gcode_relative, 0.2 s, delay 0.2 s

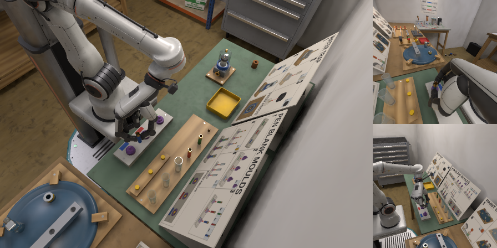R 363 -119 90, 35 -29 -89, -65 -76 -2, 0, tips 24 51 154, 27 79 157, 9 64 89, -14 60 79, -31 59 72. Camera 673 -351 802, -27 45 -85, 81 58 6

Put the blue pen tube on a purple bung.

G91 G1 X-3.2 Y-4.8 Z-8.2 A-0.2 B0.3 C-0.7 S0.0
